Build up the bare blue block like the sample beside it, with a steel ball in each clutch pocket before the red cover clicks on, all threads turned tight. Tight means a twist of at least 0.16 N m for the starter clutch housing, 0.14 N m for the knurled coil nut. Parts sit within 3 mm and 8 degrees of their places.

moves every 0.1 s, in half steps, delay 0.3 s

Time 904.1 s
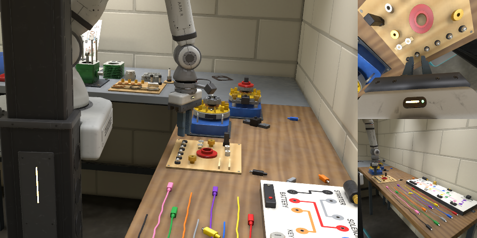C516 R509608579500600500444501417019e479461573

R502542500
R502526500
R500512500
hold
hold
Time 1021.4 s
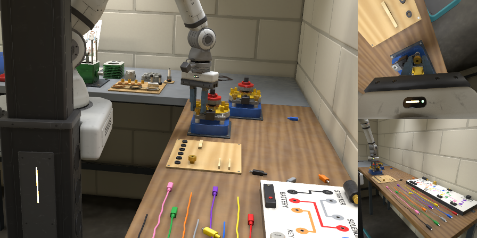C516 R520599614500600500404500528025e475462590

R500498500500380500500
R500498500500380500500
R498500500500378500500
R498500500500378500500
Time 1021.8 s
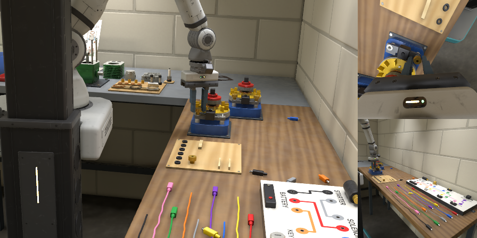C516 R520599614500600500414501448025e475462590

R500500500500380500500
R500500500500380500500
R500500500500380500500
R500500500498378500500
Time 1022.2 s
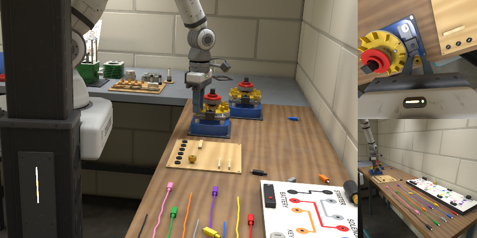C516 R519599614500600501481501402025e475462590

R500500500498380500500
R500500500500380500500
R500500500500380500500
R500498498500378500500
